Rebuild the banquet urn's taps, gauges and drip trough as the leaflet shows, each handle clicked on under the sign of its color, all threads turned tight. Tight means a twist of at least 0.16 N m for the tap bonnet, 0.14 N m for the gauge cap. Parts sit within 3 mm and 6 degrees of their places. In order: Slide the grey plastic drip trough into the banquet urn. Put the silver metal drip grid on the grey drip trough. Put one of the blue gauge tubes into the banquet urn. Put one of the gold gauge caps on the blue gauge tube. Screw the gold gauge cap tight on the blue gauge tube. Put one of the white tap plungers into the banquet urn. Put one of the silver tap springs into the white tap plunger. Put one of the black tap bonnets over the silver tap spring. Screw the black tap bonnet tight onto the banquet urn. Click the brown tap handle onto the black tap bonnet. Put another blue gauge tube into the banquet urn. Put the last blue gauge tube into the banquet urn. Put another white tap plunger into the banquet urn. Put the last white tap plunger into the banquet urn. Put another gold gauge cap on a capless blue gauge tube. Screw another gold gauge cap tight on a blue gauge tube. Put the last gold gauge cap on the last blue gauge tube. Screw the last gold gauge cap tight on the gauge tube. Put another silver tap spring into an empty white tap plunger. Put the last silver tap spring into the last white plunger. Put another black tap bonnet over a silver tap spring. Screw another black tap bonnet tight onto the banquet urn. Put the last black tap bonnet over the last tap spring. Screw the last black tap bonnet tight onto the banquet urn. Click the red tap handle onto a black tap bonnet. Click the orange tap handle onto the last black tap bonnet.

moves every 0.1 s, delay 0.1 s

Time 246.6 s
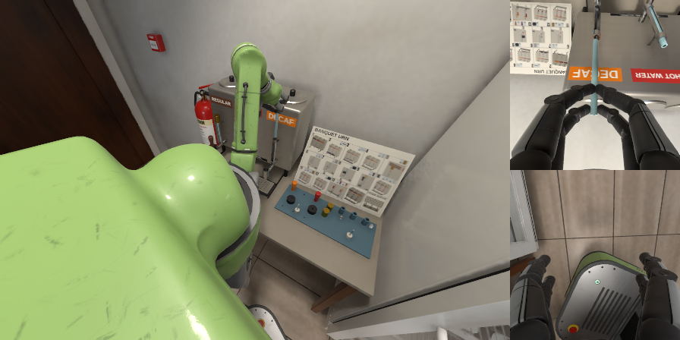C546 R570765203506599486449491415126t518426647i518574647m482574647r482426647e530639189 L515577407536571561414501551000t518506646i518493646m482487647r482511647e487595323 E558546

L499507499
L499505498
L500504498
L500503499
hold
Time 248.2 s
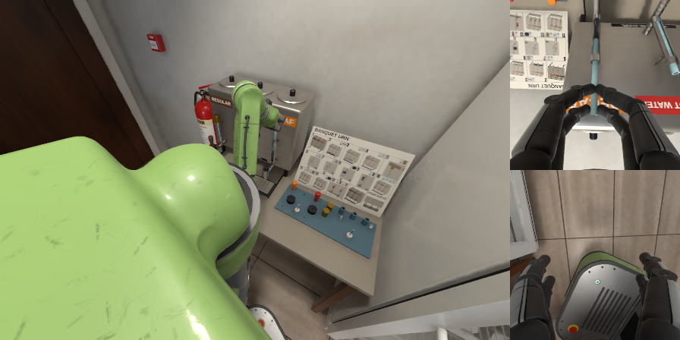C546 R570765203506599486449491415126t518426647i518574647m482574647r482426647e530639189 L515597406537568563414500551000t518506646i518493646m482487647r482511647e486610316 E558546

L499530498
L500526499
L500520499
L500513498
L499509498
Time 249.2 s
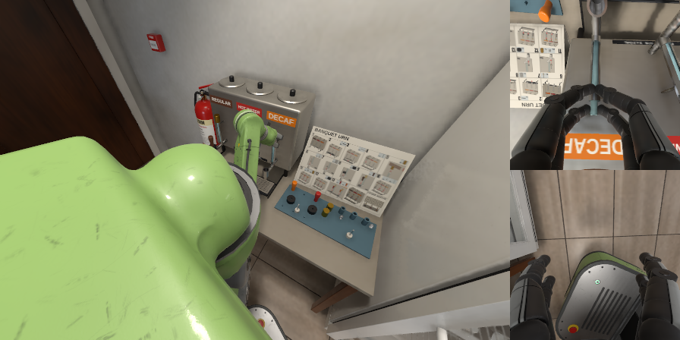C546 R570765203506599486449491415126t518426647i518574647m482574647r482426647e530639189 L515616406537568563414500551000t518506646i518493646m482487647r482511647e485622308 E558546

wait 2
Lt500500499i500502499m500505498r500495497
Lt500505500i500496500m500500499r500501499
Lt500511501i500489501m500495500r500507500
Lt500512501i500487501m500494500r500509500
Lm500494500
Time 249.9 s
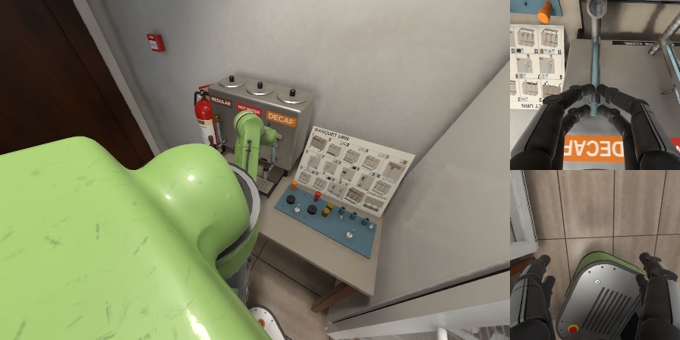C546 R570765203506599486449491415126t518426647i518574647m482574647r482426647e530639189 L515616406537568563414500551005t518511646i518490646m482485646r482513647e485622307 E558546

hold
L500499499
hold
L499494497
L497486494
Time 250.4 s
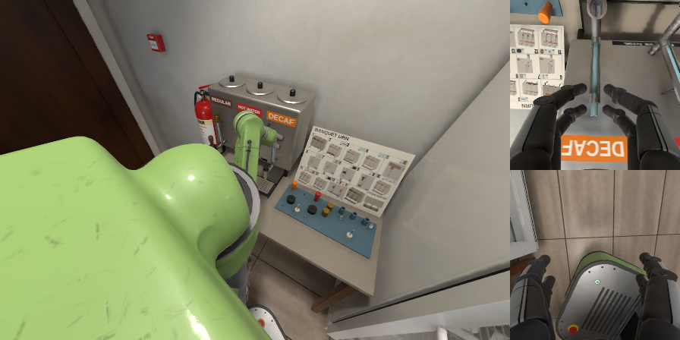C546 R570765203506599486449491415126t518426647i518574647m482574647r482426647e530639189 L515616406537568563414500551024t518520647i518480647m482480646r482520647e485622307 E558546

L497486487500499500500e500499497
L499493477500496500500e501505485
L506507469498495502500t500499500i500501500m500501500r500499500e503509476
L514521465494498504500e505508475
L521531466490501506500e505507479
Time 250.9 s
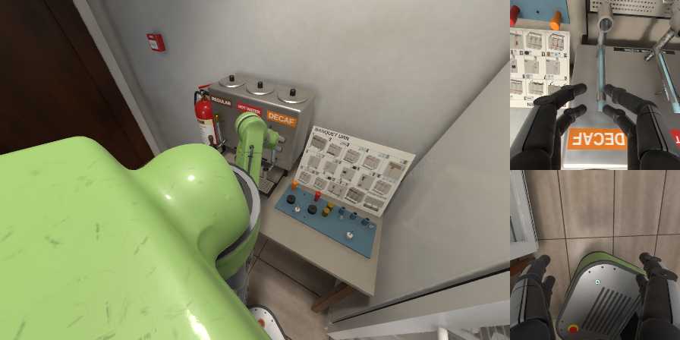C546 R570765203506599486449491415126t518426647i518574647m482574647r482426647e530639189 L516614396533570564411499547023t518519647i518480647m482480646r482520647e486622302 E558546

L524536468488503506500m500501500e505504484
L526538470487503506500
L528538470488503506500
L528537471489502506500
L529536472490501505500
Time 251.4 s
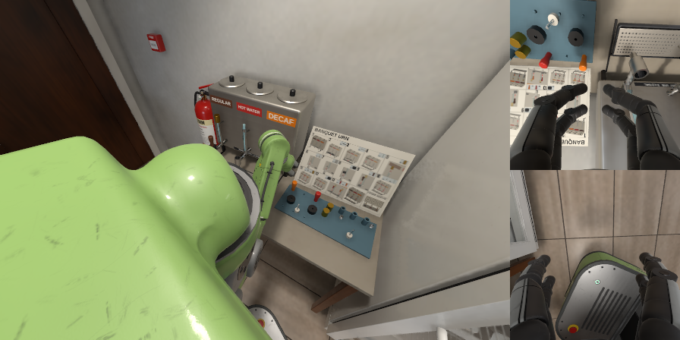C546 R570765203506599486449491415126t518426647i518574647m482574647r482426647e530639189 L529634380527584547413500550022t518519647i518481647m482481646r482519647e489626293 E558546

L528536473490501505500
L527535474491501505500
L524532477492501504500
L520526480494500503500
L515519485496500502500
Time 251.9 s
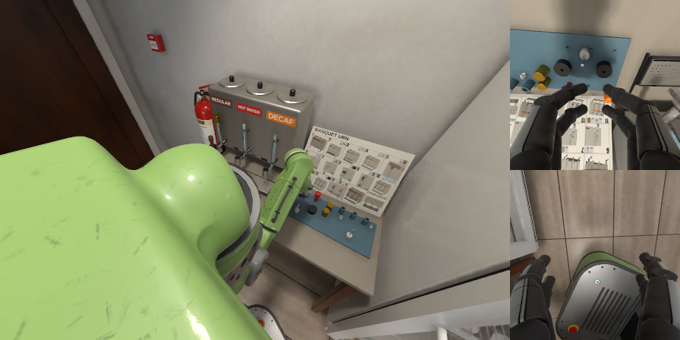C546 R570765203506599486449491415126t518426647i518574647m482574647r482426647e530639189 L543652367519592533414500551022t518519647i518481647m482481646r482519647e491627289 E558546

L510513489497500501500
L505507494
hold
L500500499
hold
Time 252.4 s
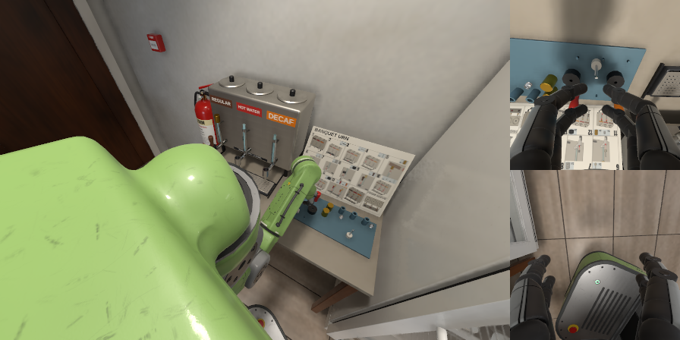C546 R570765203506599486449491415126t518426647i518574647m482574647r482426647e530639189 L547657363518594530414501551022t518519647i518481647m482481646r482519647e492628288 E558546

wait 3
L499499500
hold
L499500500
hold
hold
L500506500t500497500i500503500m500502500r500497500
L500512500t500497499i500504499m500503499r500496499
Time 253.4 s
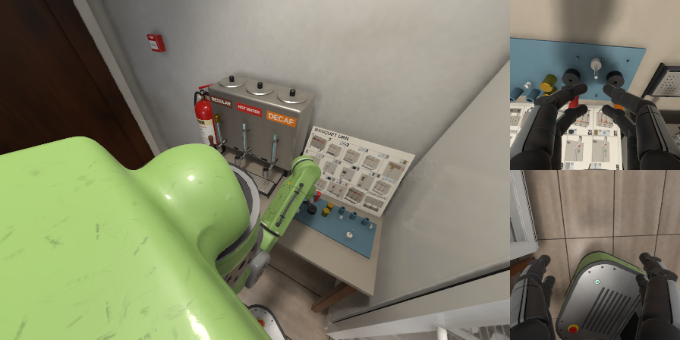C546 R570765203506599486449491415126t518426647i518574647m482574647r482426647e530639189 L547658363518594530414501551022t518519647i518481647m482481646r482519647e492628288 E558546

L500517499t500495498i500507497m500507498r500492497
L499517499t500499500i500501500m500500501r500499500
L499514499t500497499i500504499m500504499r500496499
L499508500t500501501i500498501m500499501r500502501
L500504500
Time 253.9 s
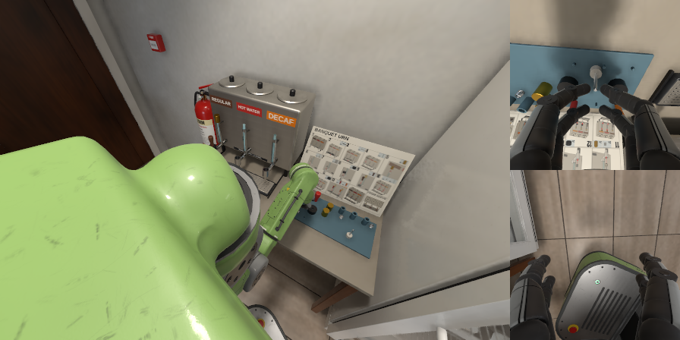C546 R570765203506599486449491415126t518426647i518574647m482574647r482426647e530639189 L547666363518594529414501551011t518514646i518486645m482486646r482514646e491631287 E558546

hold
Li500499501
L499499499t500498501i500501501m500502501r500499501
Lt500495500i500504500m500504500r500496500
Li500505500m500505500r500496500
Lt500494500i500505500m500506500r500495500
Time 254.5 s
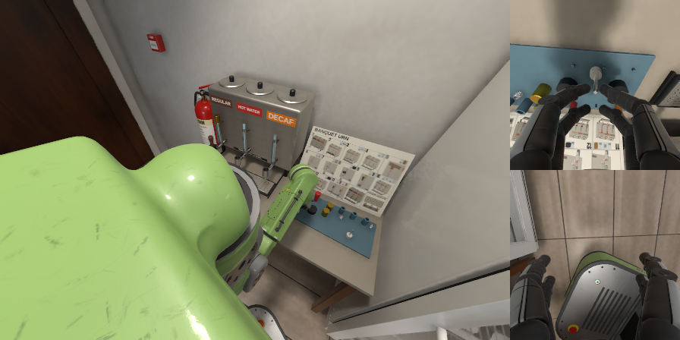C546 R570765203506599486449491415126t518426647i518574647m482574647r482426647e530639189 L547667363518594530414501551010t518512647i518486646m482487647r482513646e491631287 E558546

Lt500495500i500505500m500505500r500496500
Lt500495500i500505500m500505500r500496500
Lt500500499i500501500m500505500r500495500
Li500500499r500495500
Lt500497499i500504498m500502499r500499499
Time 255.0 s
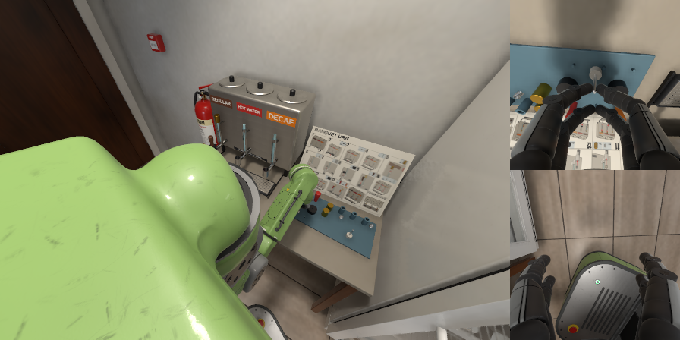C546 R570765203506599486449491415126t518426647i518574647m482574647r482426647e530639189 L547666363518594530414501551004t518509647i518489648m482494647r482508647e491631287 E558546

Lt500492498i500509497m500507497r500494497
L500498499m500507496
L500493499i500509497
L500487499
L499482500
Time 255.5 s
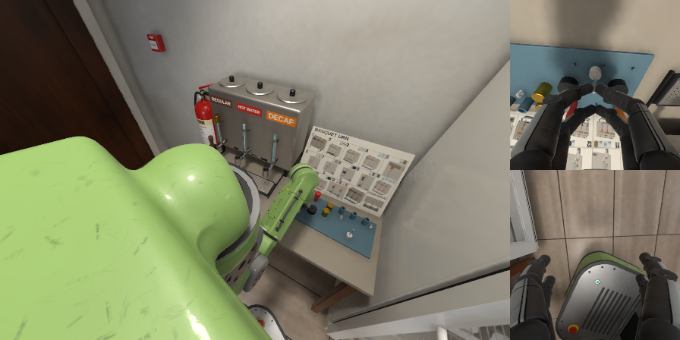C546 R570765203506599486449491415126t518426647i518574647m482574647r482426647e530639189 L547665363518594530414500551002t518507647i518490647m482495646r482507646e491631287 E558546

L499480500
L499482500
L500487499
L500493499
hold
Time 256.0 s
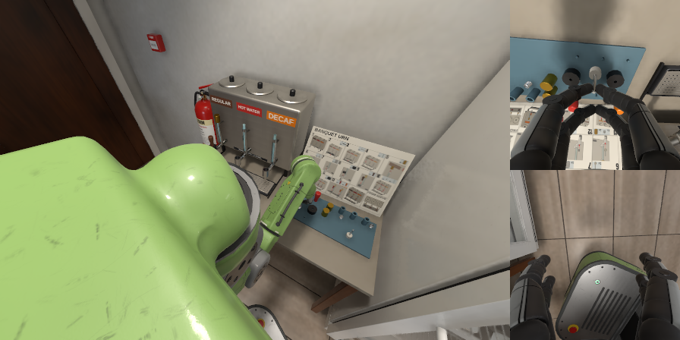C546 R570765203506599486449491415126t518426647i518574647m482574647r482426647e530639189 L547657363518594530414501551002t518507647i518490647m482495646r482507646e492628288 E558546

hold
hold
L492497503
L484493508
L476490512
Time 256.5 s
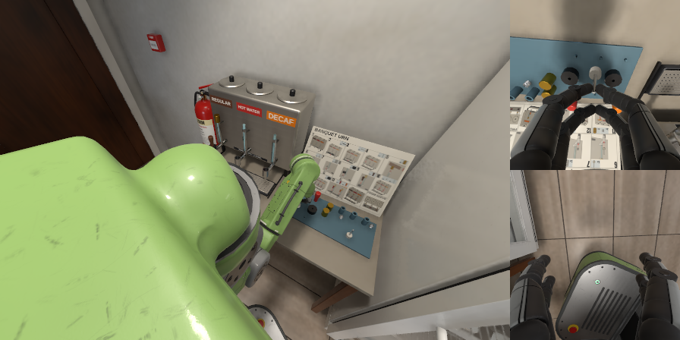C546 R570765203506599486449491415126t518426647i518574647m482574647r482426647e530639189 L545656364518594530414500551002t518507647i518490647m482495646r482507646e492628289 E558546

L470488516
L464485520e496498509
L460483522
L458482524
L457482525
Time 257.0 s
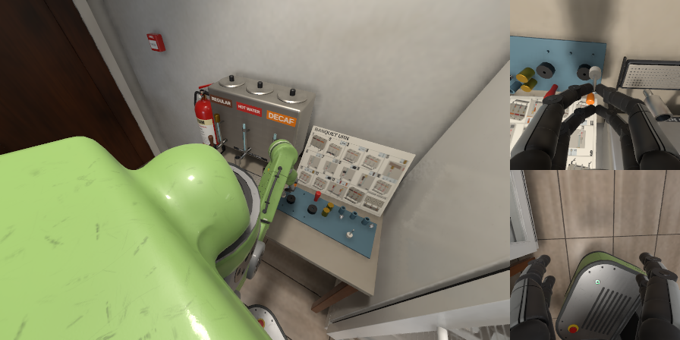C546 R570764203506599486449491415126t518426647i518574647m482574647r482426647e530639189 L528648374518594529414501551002t518507647i518490647m482495646r482507646e490626292 E558546

L457482525501500500500
L458482525
L459482527501499500500
L460482530501499500500
L463481532
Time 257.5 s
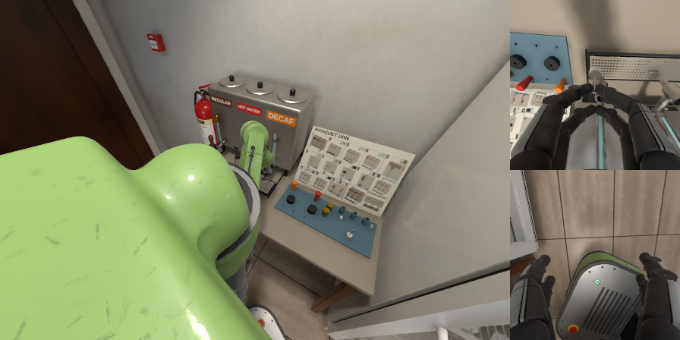C546 R570765203506599486449491415126t518426647i518574647m482574647r482426647e530639189 L506639388519593530414501551002t518507647i518490647m482495646r482507646e486620302 E558546

L465481533
L466482535
L467484536500499499500
L468487535
L470491532500500500500
